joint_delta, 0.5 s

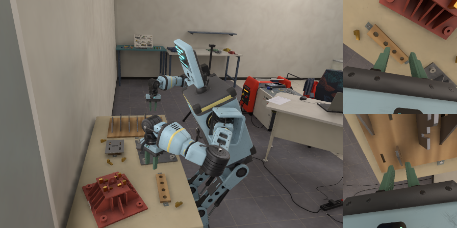R joints 105 94 -74 125 -87 92 -59, 352 -450 949, 1 1 -100, 100 0 1, 26. L joints 119 69 -78 114 96 -102 81, 441 355 1005, 0 0 -100, 57 -82 0, 44. Torso joints 402. Base. Camera 539 1297 1677, -17 -90 -40, -98 17 5

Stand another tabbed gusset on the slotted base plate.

R442490460499438428509500 B500500500
